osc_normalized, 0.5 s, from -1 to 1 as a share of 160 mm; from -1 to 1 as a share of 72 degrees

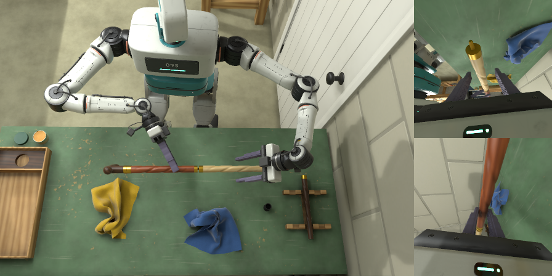R 519 43 192, 79 53 -30, -34 -2 -94, 26. L 507 284 190, 0 -68 -73, 100 7 -7, 70. Base. Camera 878 144 1413, -37 1 -93, -7 100 3

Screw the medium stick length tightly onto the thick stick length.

[0.019, -0.280, 0.001, 0.000, 0.000, 0.000, 1.00, 0.007, -0.109, 0.001, -0.224, 0.154, 0.039, -0.10, 0.000, 0.000, 0.000]
